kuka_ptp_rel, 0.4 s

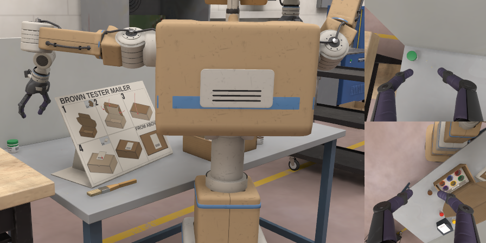R joints 149 29 -114 108 -84 49 70, 328 -242 373, 0 0 -100, 0 100 0, 52, tips 0 -35 146, 0 34 146. L joints 123 81 -127 81 -69 -13 -132, 373 682 152, 27 32 -91, 77 -64 0, 52, tips 0 35 146, 0 -34 147. Torso joints 516. Base. Camera -1260 182 548, 97 -3 -25, -3 -100 2

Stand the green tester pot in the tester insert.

R: PTP_REL {A1 0.05, A2 0.05, A3 0.00, A4 0.02, A5 -0.04, A6 0.02, A7 -0.04}
R: GRIP(52.3)
L: PTP_REL {A1 -17.09, A2 -4.51, A3 2.98, A4 -16.54, A5 14.96, A6 3.38, A7 -0.14}
